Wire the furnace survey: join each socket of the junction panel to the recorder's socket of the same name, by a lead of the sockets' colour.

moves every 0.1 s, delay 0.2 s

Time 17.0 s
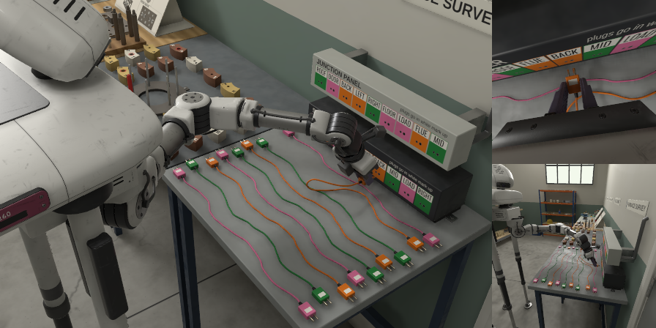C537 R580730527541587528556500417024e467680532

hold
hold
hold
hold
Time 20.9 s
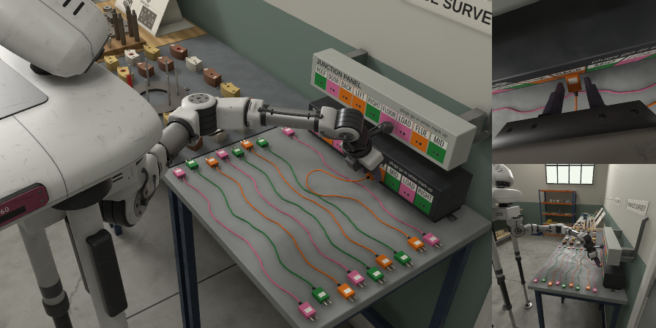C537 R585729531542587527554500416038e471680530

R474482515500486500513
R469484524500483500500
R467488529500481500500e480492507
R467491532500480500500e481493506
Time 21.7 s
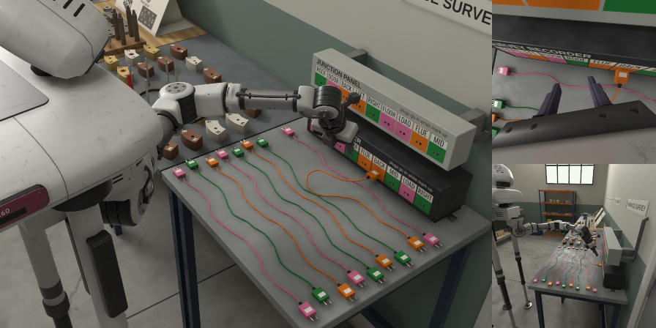C537 R563718548527587542584500445051e458675535

R468496534500480500500e487494502
R469497534500481500500e489496501
R469500535500481501500e490500501
R471500535500480500500e493498501
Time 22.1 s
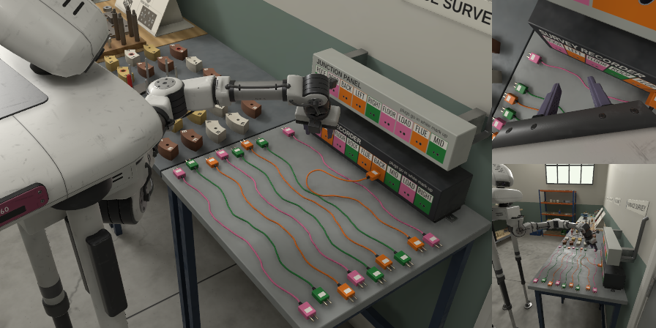C537 R548716565513587548597500475051e450672536

R472504535500480500500
R475513535500480500500
R479517535501481500500
R483522531501482500500
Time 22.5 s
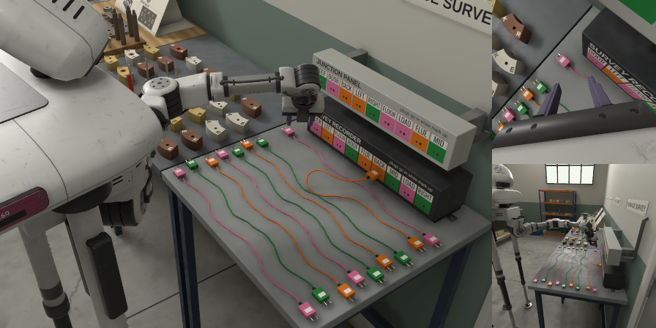C537 R538717578500587549600500500051e448672536

R486524526500483500500e512508499
R492522516500487500500e512508498
R496515508501492500500e508507499
R499508502501496500500
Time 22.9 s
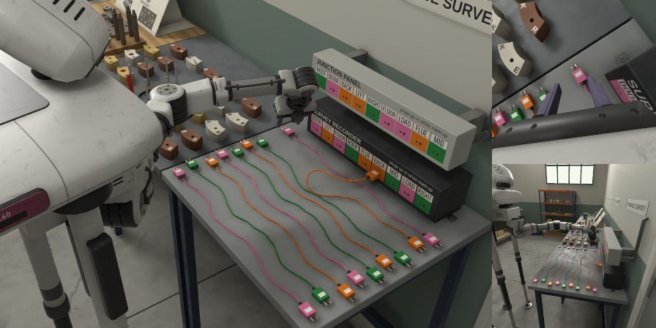C537 R531727591487587548596500526051e452677536

hold
hold
hold
hold
hold
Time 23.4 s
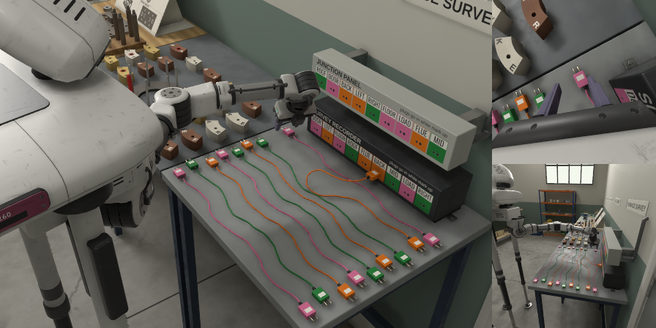C537 R531730592484586548595500531051e454679535

hold
R502506504
R503513508499500500500
R503518507
R502517504
R501510501
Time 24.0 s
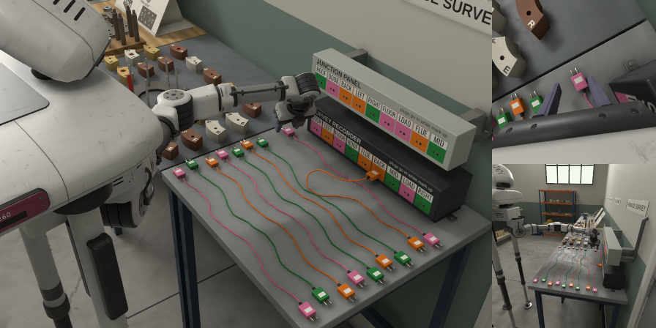C537 R532734594484587547595500531051e456681535

hold
R500500500
R500500500500500500460
R500500500500500500460
R500500500500500500460
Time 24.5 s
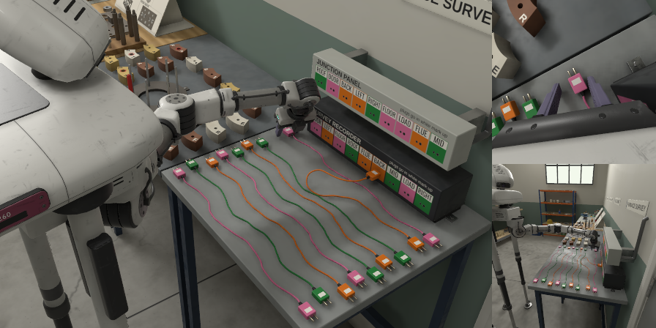C537 R532737595484587547595500531051e457682535

hold
R500501500500500500465
hold
hold
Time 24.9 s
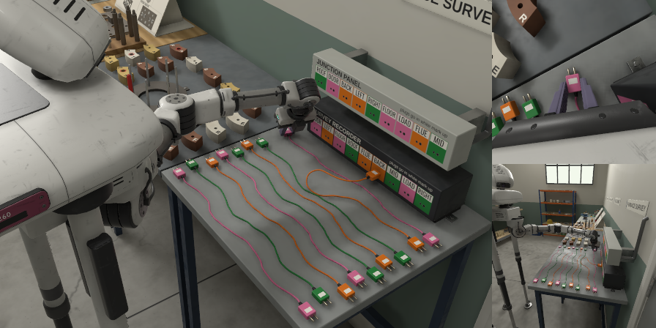C537 R532737595484587547595500531024e457683535

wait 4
R500494500
R500486499500501500500
R501476497500505500500e493484502
R502471494500511500500
R502468490500515500500
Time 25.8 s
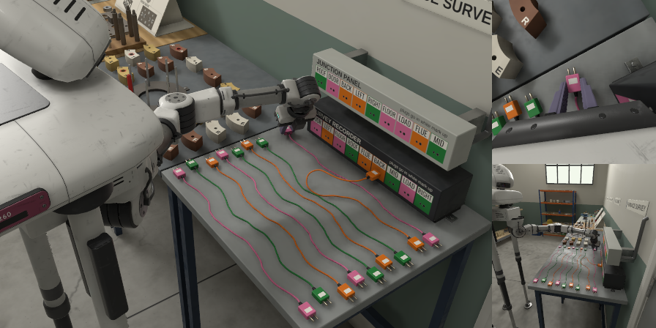C537 R532734594485587547595500531024e456681535

R502469486500517500500
R504470483500518500500
R505471482500518500500
R506472480499518501500e483485500
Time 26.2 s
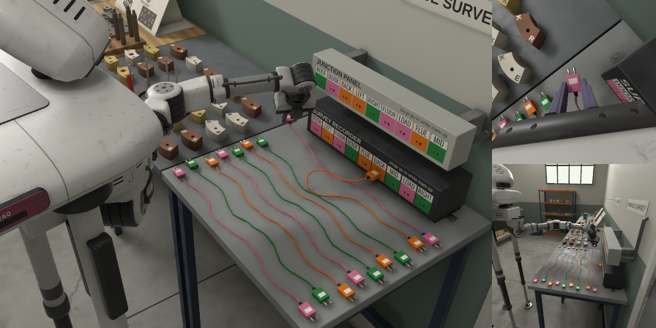C537 R533722590494587550599500511024e449675536

R507475478499518501500
R509478475500518500500
R511485472500518500500
R512494470500518500500
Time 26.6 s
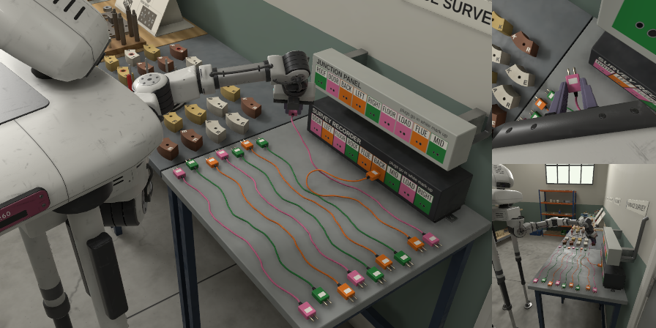C537 R535710582507587549599500484024e442669537

R514504470499518500500e492502500
R515514473499518500500
R517521477500518500500
R517526481500518500500
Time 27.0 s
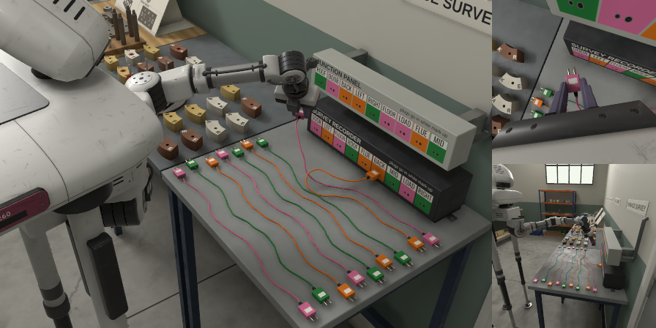C537 R540706569520587545591500459024e438669537

R518527485500518500500
R518528489499518500500
R518529491499518500500e503516499
R518528495500518500500e505514500
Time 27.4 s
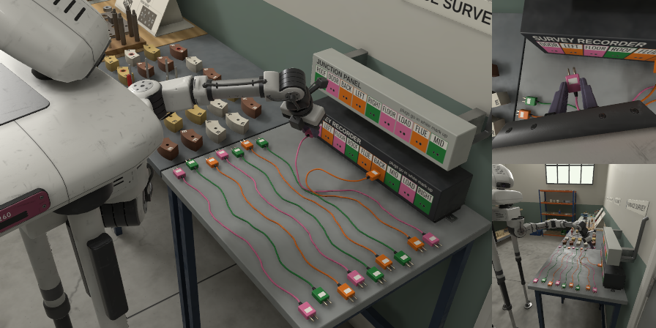C537 R547716561532587538577500436024e438675537

R518523499500516500500e507513499
R517516504500510500500e510511499
R514504507e510502499
R507501504e508499500
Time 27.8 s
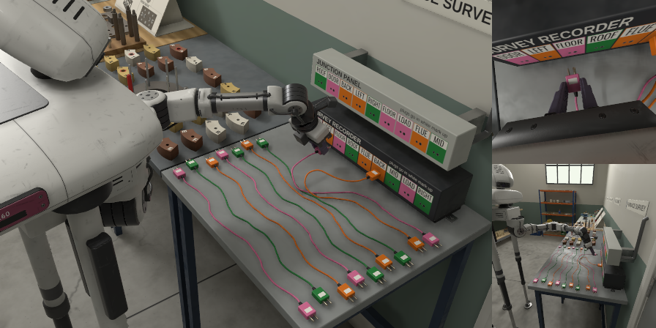C537 R554728558540587528558500419024e441682537

R502499502500500500500
hold
hold
R500500500
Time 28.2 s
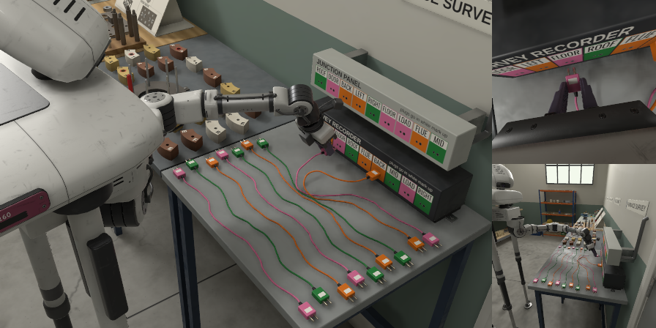C537 R558729560541587527555500417024e444683537

hold
hold
R502499501
R504498503
R506499504
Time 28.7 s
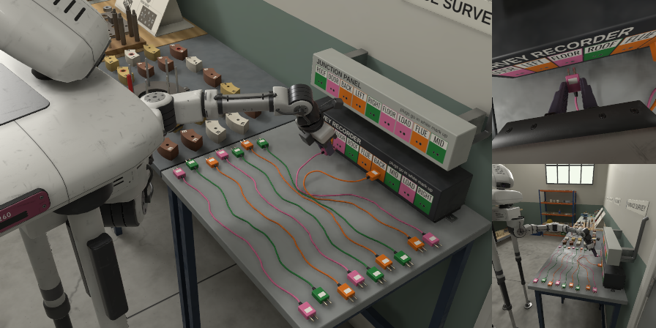C537 R558729560541587527555500417024e444683537

R507500505
R508500505
R509500506501500499500
R509501506
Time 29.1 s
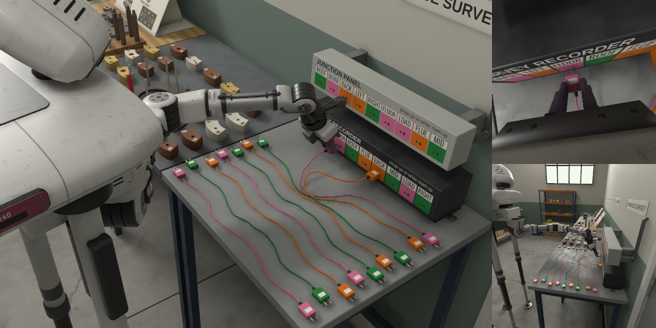C537 R561729562541587527555500417024e447683536

R509501506501500499500
R508502506
R507502505501500498500
R507502505
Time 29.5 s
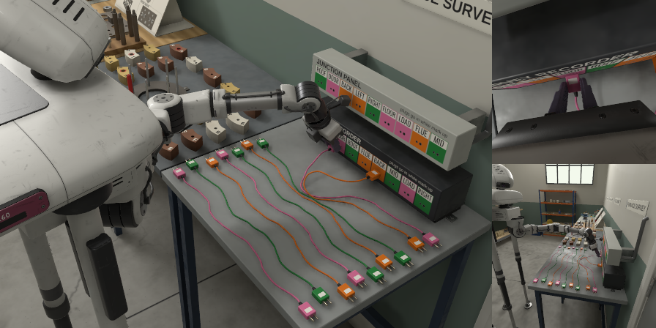C537 R564729563541587527555500417024e450683536

R506502505
R502501502501500499500
R498500500500500500500
R498500499
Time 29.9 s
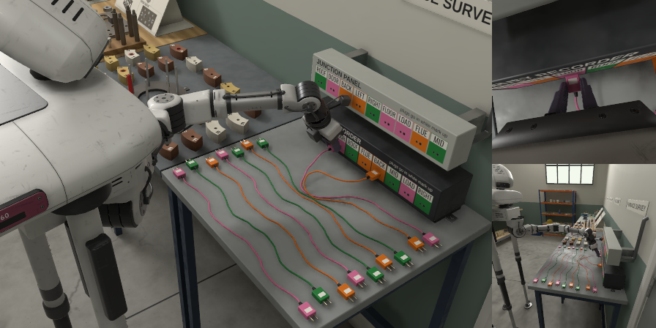C537 R564729563541587527555500417024e450683536

hold
hold
R498500499500500500514
hold
hold
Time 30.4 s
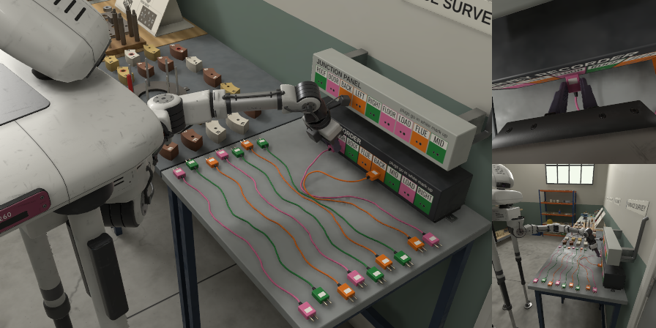C537 R564729563542587527555499417024e450683536

R498499499500500501500
hold
hold
R500501500
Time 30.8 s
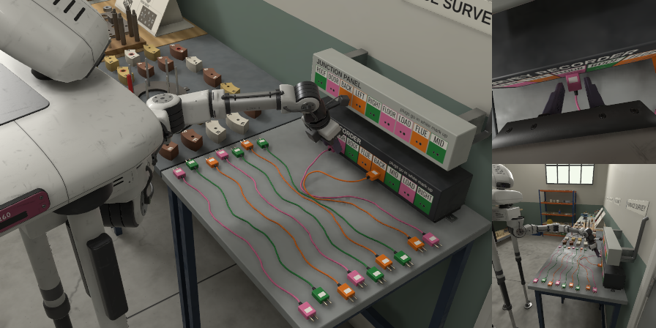C537 R563729563541587527555500417038e449683536

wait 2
R497494498
R492487496500498500500e492491501
R487483497500492500500e490487502
R483483500500486500500e490487501
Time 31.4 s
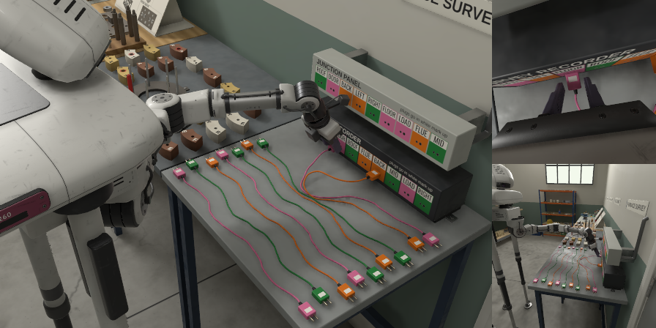C537 R562727562541587527556500417038e449683536

R479488503500483500500e489492501
R477488506500481500500e491489501
R476493507500480500500e491492501
R476493508500480500500
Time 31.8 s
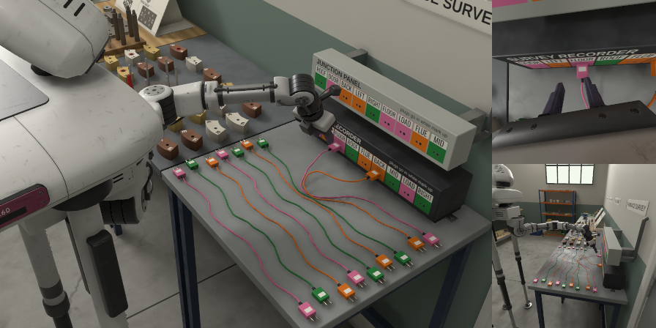C537 R554721563535587535571500430038e444678537

R475495508500481500500
R475496509500481500500
R475497510500480500500
R476498509500480500500e496494500
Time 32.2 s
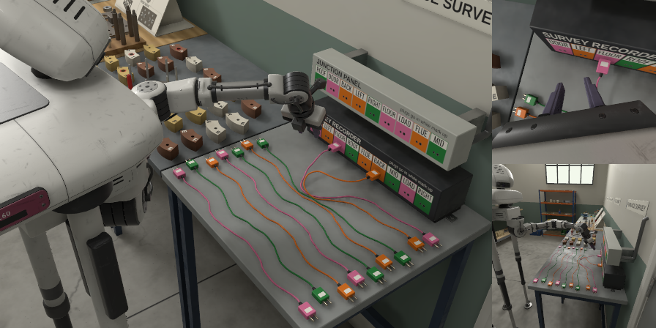C537 R544718567523587544588500453038e441675537

R476500509500481500500
R475501509500481500500
R475502510500480500500
R475503510500480500500
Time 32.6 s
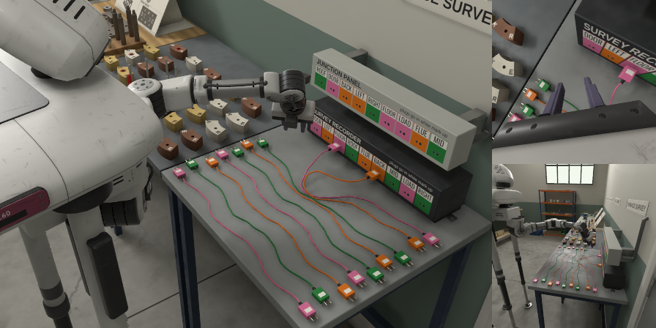C537 R533718571510587549598500481038e438674537

R476506509500481500500e497501500
R477510509500481500500e498500500
R479513508500480500500e501504501
R481515508500480500500
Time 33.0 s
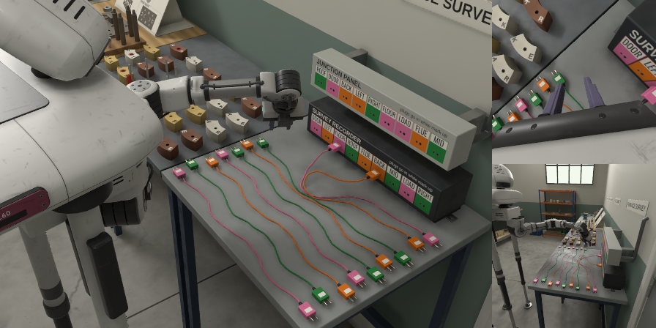C537 R522720576494587550599500513038e436674537

R484517506500481500500
R488517504500483500500
R493514502500487501500
R496509501500492501500
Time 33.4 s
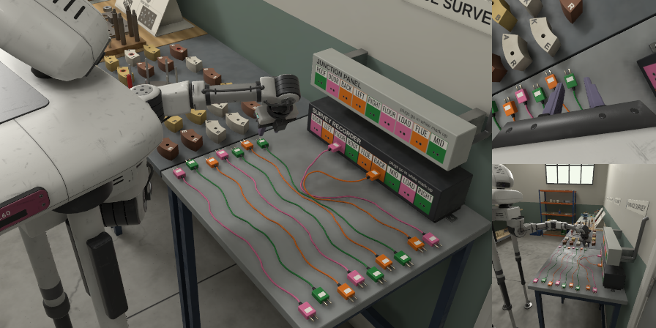C537 R515726578482587546593500538038e437678537

R498504500500496500500
hold
hold
hold
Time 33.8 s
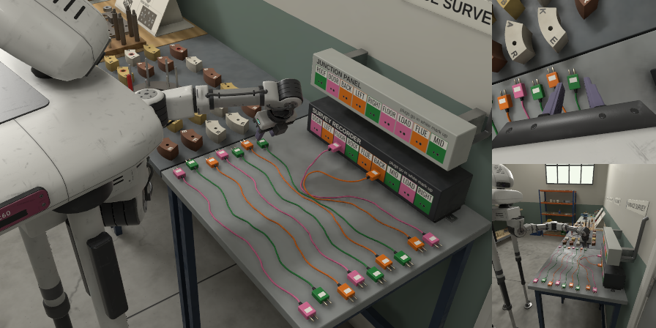C537 R514730579476587544588500547038e439680537

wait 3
R500507503
R499514504
R499518503e501505500
R499516502
R500509501
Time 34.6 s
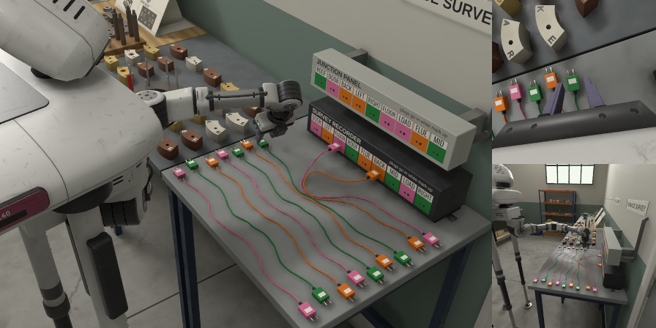C537 R514732580476587544588500547038e439682537

hold
hold
R500500500500500500462
hold
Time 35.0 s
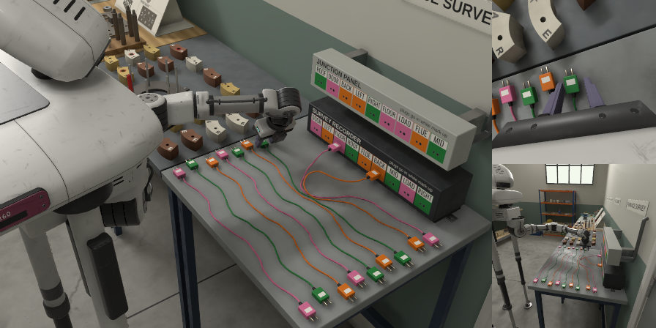C537 R514737580476587544588500547038e439683537

R500501500
hold
hold
hold
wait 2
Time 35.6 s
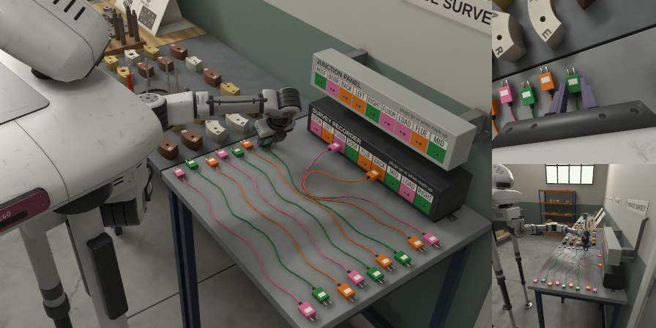C537 R514737580476587544588500547024e439683537

R500493500
R500484499500501500500
R504472495500506500500
R509464491500511500500e497480501
R515461485500515500500e498478501
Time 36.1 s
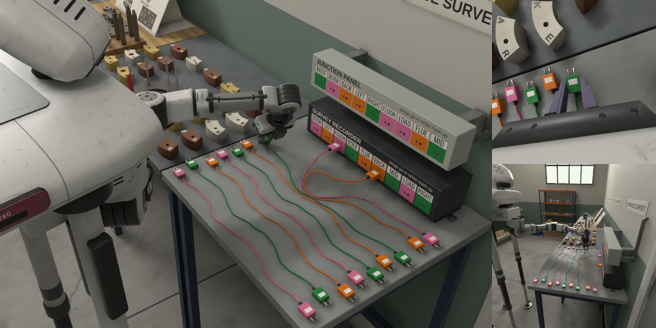C537 R514733580477587544589500546024e439682537

R520461480500518500500e500480500
R523464477500519500500e504483500
R526468474500518500500e506482499
R529473471500518500500
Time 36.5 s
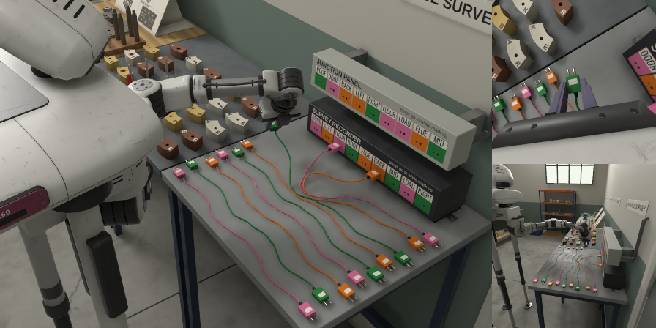C537 R521716573488587549597500524024e438674537

R531479469499519500500
R534486468499519500500
R535496466500519500500e518498499
R536505465500518500500e520498498
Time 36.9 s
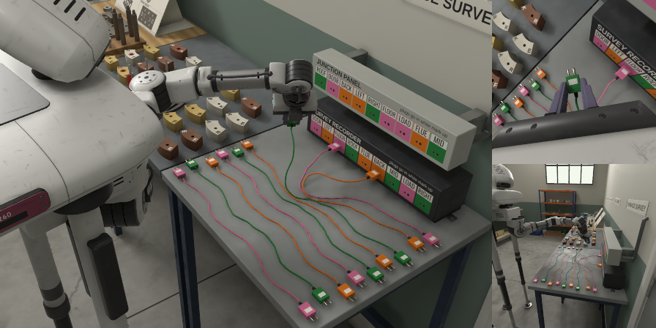C537 R535705558503587550600500493024e444668537

R536510465500518500500
R535513466500519500500
R535515467500519500500
R535518468500519500500e520509497
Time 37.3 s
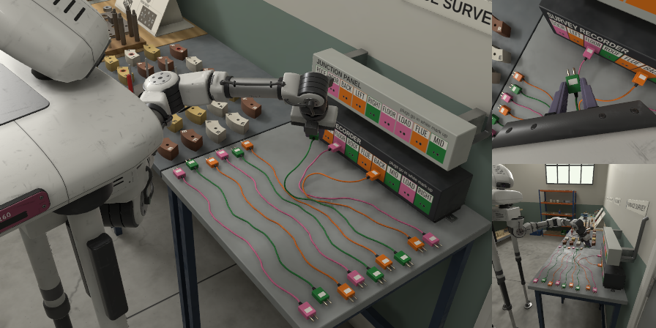C537 R548708545515587548595500470024e450668536

R535519469500519500500e521508496
R535519469499519500500e522510495
R535521470499518500500e523513494
R535522471500518499500e521510494
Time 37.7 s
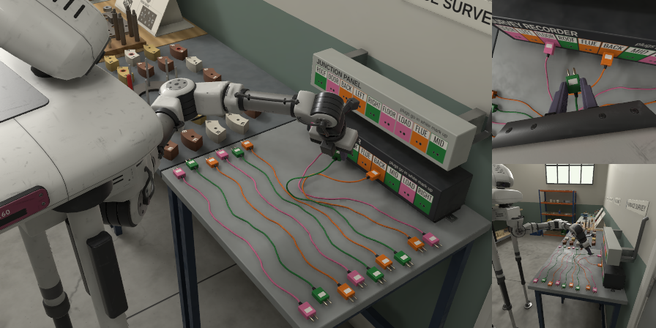C537 R564716529528587540581500442024e462673534

R534523473500519499500
R534522477500518500500
R533521483500516500500
R526514493500510500500
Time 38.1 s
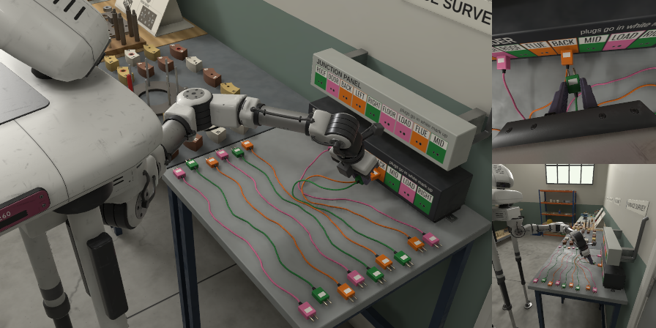C537 R577724519538587532565500424024e469677531

R517505502500504499500
R508500504500501499500
hold
hold
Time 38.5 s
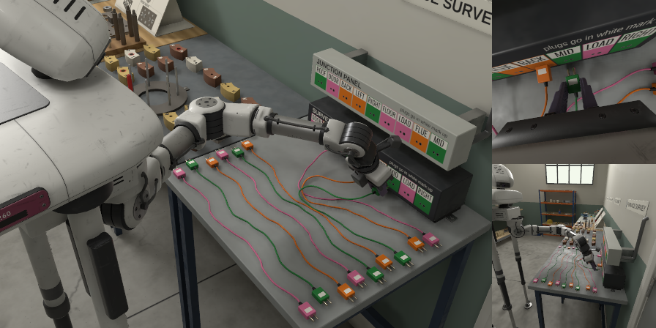C537 R586729516541587527555500417024e476681528

R500500500
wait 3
R502499502500501500500
R504499504
R506499505e505497498
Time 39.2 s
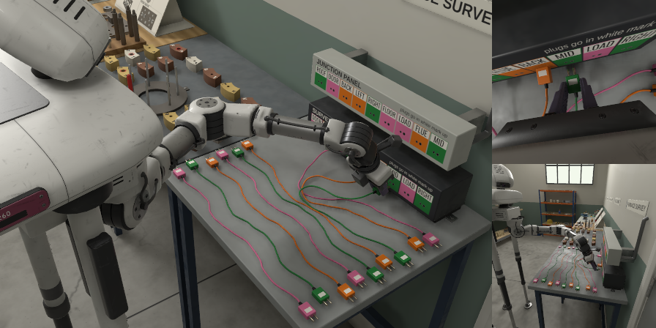C537 R587729516542587527555500416024e476681528

R508500506e507497497
R509500506e506498497
R509501506
R509502506501500499500
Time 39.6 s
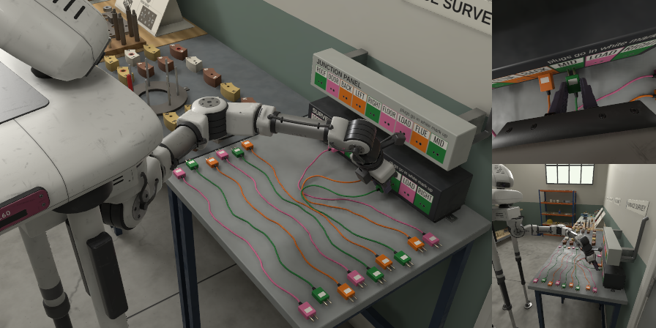C537 R590729519542587527554500416024e478680527

R509502507
R509502507
R509503506501500498500
R507503505
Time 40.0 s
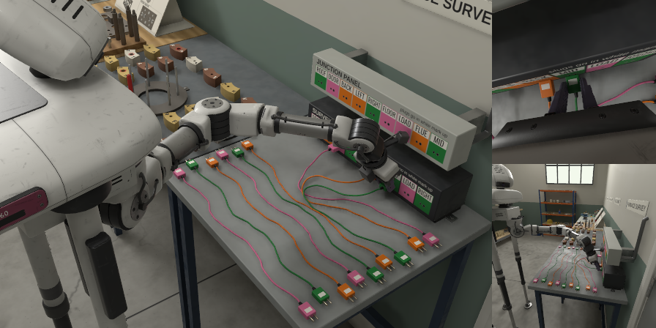C537 R592729520542587527554500416024e480681526

hold
R503501502501501499500
R499500500500501500500
R498500499
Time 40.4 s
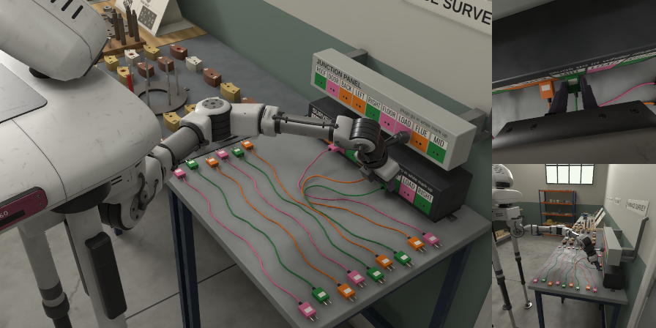C537 R592729520542587527555500416024e480681526

hold
hold
R499500499500500501514
hold
hold
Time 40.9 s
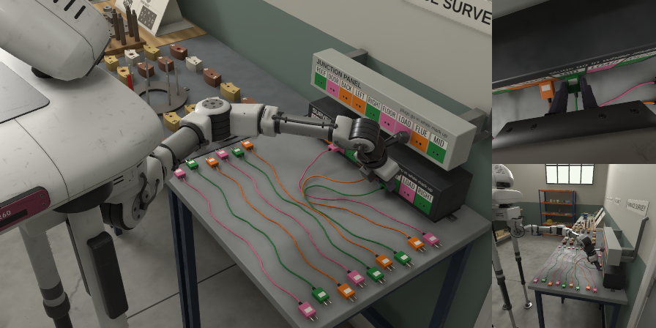C537 R592729520542587527554500416024e480681526

hold
hold
hold
hold
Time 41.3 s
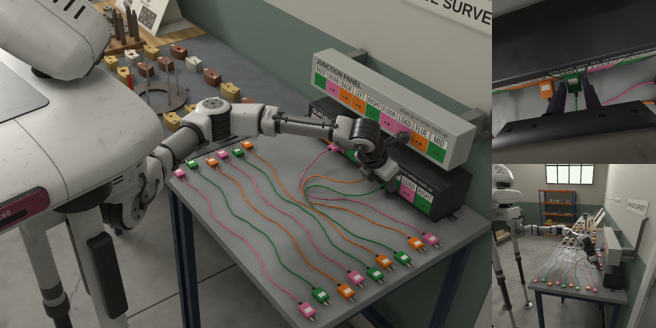C537 R592729520542587527554500416038e480681526

hold
R497494498
R492488497500499500500
R481483503500494499500e488488507
R471482510500488500500
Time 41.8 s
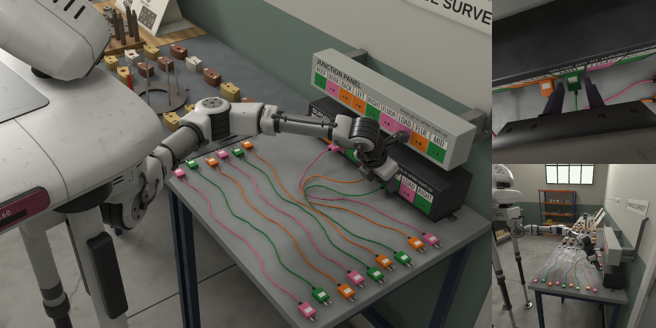C537 R591728519541587527554500416038e480680526

R464484518500484500500
R462488523500482500500
R461491526500481500500e476494509
R461492526500481500500e476493508
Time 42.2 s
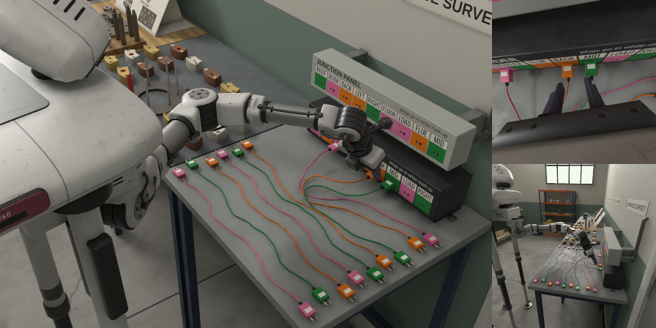C537 R579721525536587534569500427038e472676530

R460493526500481500500
R460495526500481501500
R460495526500481501500e477493505
R461495526500481500500e475493505
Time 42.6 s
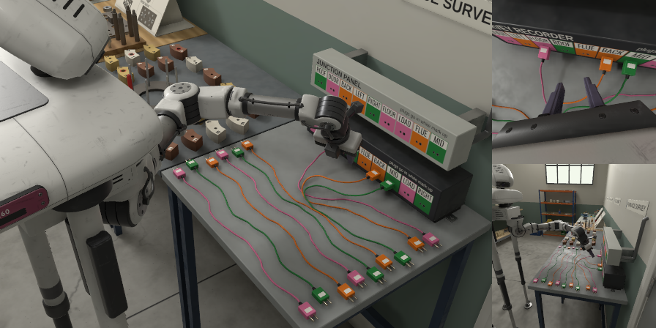C537 R562717536526587543586500449038e461674534

R460495527500481500500e476497504
R460497526500481500500e477496503
R460499526500481501500
R460497526500481500500
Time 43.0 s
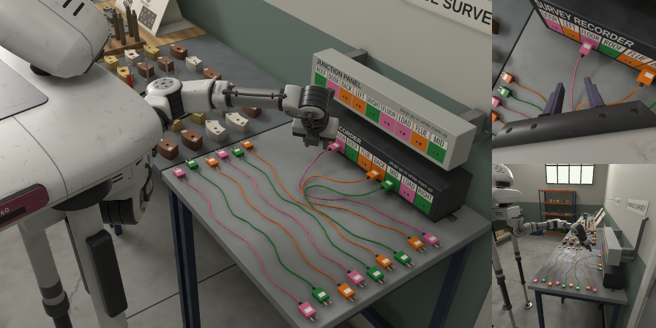C537 R543716549511587549598500478038e448672536

R460499526500481500500e478499501
R460501525500482500500
R461505525500482500500e479499500
R462509525500481500500e480490499
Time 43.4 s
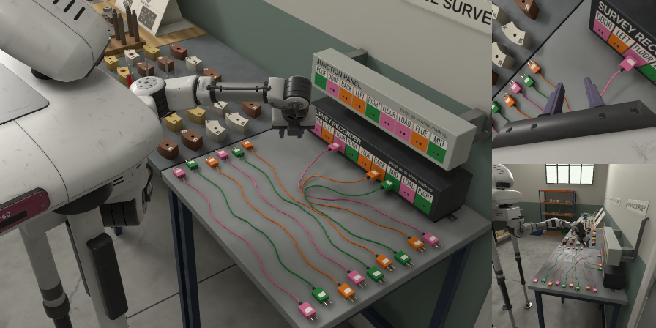C537 R527715560497587550600500506038e438672537

R463514524500481501500e484493499
R464518523500481501500e484502499
R468522521500482500500e487509499
R473523517500484500500
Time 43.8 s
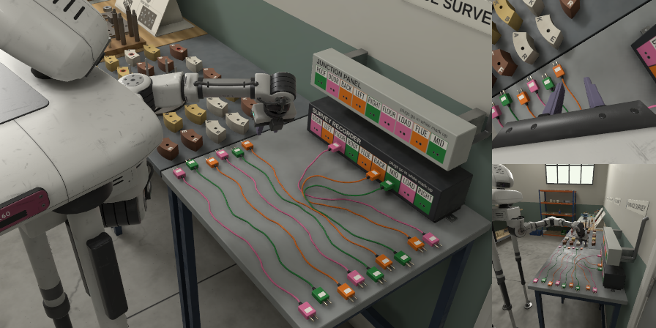C537 R513719570485587548596500530038e432670537

R482519511500488500500
R491514505500492500500
R497509501
hold
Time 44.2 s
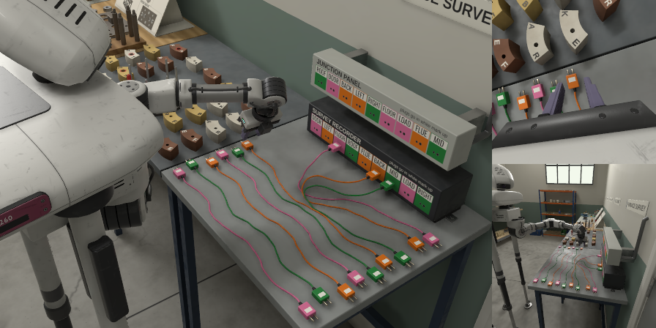C537 R503728576475587543587500549038e428675537

hold
hold
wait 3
R499507502500499500500e500498501
R498514503e501502500
